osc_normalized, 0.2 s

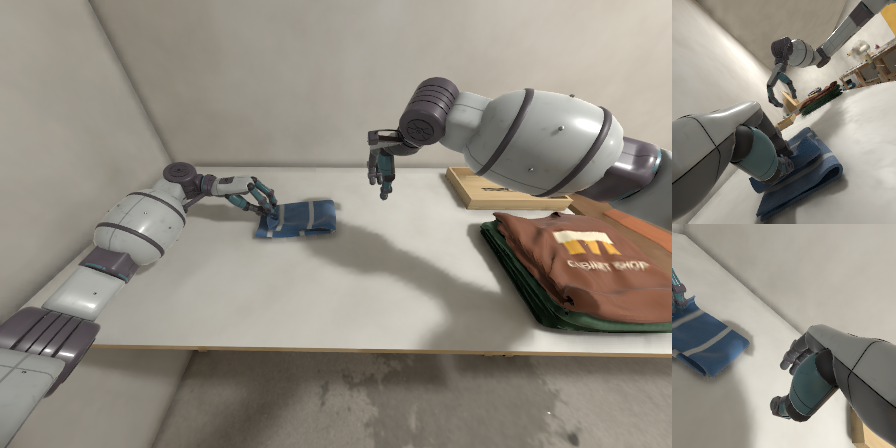R 789 -121 158, 1 0 -100, 98 19 1, 52, tips 21 22 153, 29 94 154, 6 94 155. L 815 210 53, 3 -64 -77, -4 77 -64, 0, tips 22 -45 153, 30 -64 155, 7 -63 155. Base. Head 0 42. Camera 245 0 505, 74 0 -67, 0 -100 0

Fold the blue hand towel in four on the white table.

[0.000, 0.000, 0.000, 0.000, 0.000, 0.000, 0.13, 0.000, 0.000, 0.000, 0.000, 0.000, 0.000, 0.000, 0.000, 0.000, 0.001, -0.043, 0.118, 0.043, 0.002, 0.001, 1.00, 0.000, 0.000, 0.000, 0.000, 0.000, 0.000, 0.000, 0.000, 0.000, 0.000, 0.000, 0.000, 0.000, 0.000]
